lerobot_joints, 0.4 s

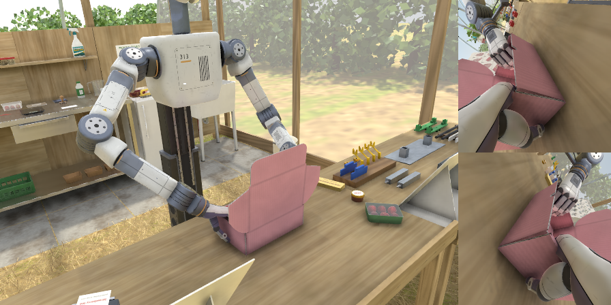R joints 50 44 -97 80 -50 14 68, 513 -156 20, 42 9 -90, -1 100 10, 6, tips 13 35 124, 21 56 124, 4 57 125, -13 61 121, -27 58 110. L joints 12 25 -35 84 65 -45 -88, 499 94 20, 42 -9 -90, 1 100 -10, 7, tips 15 -35 124, 21 -57 125, 4 -58 125, -12 -61 121, -27 -64 109. Torso joints 861. Base. Camera 1260 -652 669, -77 53 -36, 59 81 -7
{"right_j1.pos": 49.9, "right_j2.pos": 44.2, "right_j3.pos": -96.7, "right_j4.pos": 80.0, "right_j5.pos": -49.8, "right_j6.pos": 14.0, "right_j7.pos": 67.7, "right_grip.pos": 7, "right_thumb_x.pos": 12.9, "right_thumb_y.pos": 35.3, "right_thumb_z.pos": 123.8, "right_index_x.pos": 21.1, "right_index_y.pos": 56.5, "right_index_z.pos": 124.2, "right_middle_x.pos": 4.0, "right_middle_y.pos": 56.9, "right_middle_z.pos": 124.7, "right_ring_x.pos": -12.6, "right_ring_y.pos": 61.3, "right_ring_z.pos": 121.1, "right_little_x.pos": -27.4, "right_little_y.pos": 58.2, "right_little_z.pos": 109.7, "left_j1.pos": 12.2, "left_j2.pos": 24.7, "left_j3.pos": -34.8, "left_j4.pos": 83.8, "left_j5.pos": 65.4, "left_j6.pos": -45.1, "left_j7.pos": -87.9, "left_grip.pos": 7, "left_thumb_x.pos": 14.8, "left_thumb_y.pos": -35.3, "left_thumb_z.pos": 124.1, "left_index_x.pos": 21.3, "left_index_y.pos": -56.6, "left_index_z.pos": 124.7, "left_middle_x.pos": 4.1, "left_middle_y.pos": -57.9, "left_middle_z.pos": 124.5, "left_ring_x.pos": -11.8, "left_ring_y.pos": -61.4, "left_ring_z.pos": 121.2, "left_little_x.pos": -27.0, "left_little_y.pos": -64.1, "left_little_z.pos": 108.6, "t1.pos": 860.8, "forward.pos": 0.0, "left.pos": 0.0, "turn_left.pos": 0.0}

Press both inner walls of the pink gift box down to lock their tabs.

{"right_j1.pos": 49.8, "right_j2.pos": 44.9, "right_j3.pos": -96.3, "right_j4.pos": 80.9, "right_j5.pos": -49.6, "right_j6.pos": 13.8, "right_j7.pos": 67.3, "right_grip.pos": 37, "right_thumb_x.pos": 13.9, "right_thumb_y.pos": 18.5, "right_thumb_z.pos": 123.8, "right_index_x.pos": 21.1, "right_index_y.pos": 74.5, "right_index_z.pos": 125.3, "right_middle_x.pos": 4.0, "right_middle_y.pos": 75.0, "right_middle_z.pos": 124.8, "right_ring_x.pos": -12.6, "right_ring_y.pos": 76.2, "right_ring_z.pos": 121.1, "right_little_x.pos": -27.2, "right_little_y.pos": 77.7, "right_little_z.pos": 109.7, "left_j1.pos": 12.2, "left_j2.pos": 25.1, "left_j3.pos": -34.5, "left_j4.pos": 84.2, "left_j5.pos": 66.5, "left_j6.pos": -45.3, "left_j7.pos": -88.8, "left_grip.pos": 37, "left_thumb_x.pos": 14.8, "left_thumb_y.pos": -18.4, "left_thumb_z.pos": 124.0, "left_index_x.pos": 21.3, "left_index_y.pos": -73.6, "left_index_z.pos": 124.6, "left_middle_x.pos": 4.1, "left_middle_y.pos": -73.8, "left_middle_z.pos": 124.5, "left_ring_x.pos": -11.8, "left_ring_y.pos": -73.2, "left_ring_z.pos": 121.2, "left_little_x.pos": -27.0, "left_little_y.pos": -78.1, "left_little_z.pos": 108.7, "t1.pos": 860.7, "forward.pos": -0.1, "left.pos": 0.0, "turn_left.pos": 0.0}
